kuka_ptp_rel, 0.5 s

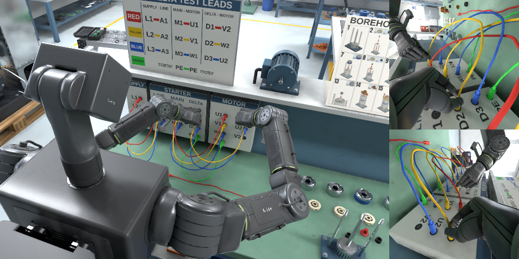R joints 54 36 -37 76 79 -57 -90, 679 -199 210, 72 1 -69, -1 100 0, 0, tips 15 31 105, 14 46 105, 6 37 53, -9 36 47, -18 35 43. L joints 52 11 -42 72 49 -52 -71, 678 -4 165, 72 1 -69, -1 100 1, 0, tips 15 -32 104, 15 -47 105, 6 -38 52, -8 -34 48, -18 -34 44. Torso joints 802. Base. Camera -260 -311 889, 75 25 -61, 33 -94 2

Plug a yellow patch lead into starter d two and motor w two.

R: PTP_REL {A1 -1.13, A2 1.37, A3 0.20, A4 3.19, A5 -0.44, A6 0.06, A7 1.92}
L: PTP_REL {A1 -1.13, A2 0.88, A3 -0.12, A4 3.30, A5 -1.34, A6 -0.91, A7 2.10}
L: SET_little({little_x -0.3, little_y -1.0, little_z -1.0})
